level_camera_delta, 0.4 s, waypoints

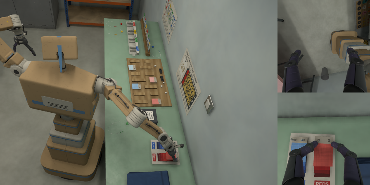R 475 1464 616, 51 86 1, 3 0 -100, 37, tips 0 -25 146, 0 28 147. L -659 1293 1270, 0 100 0, 99 0 -16, 126, tips 0 75 146, 0 -74 147. Base. Camera 1528, 12 79 60, 99 -15 0

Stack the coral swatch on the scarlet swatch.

R500509500500500500485t500529487i500459480 L500500500500500500500
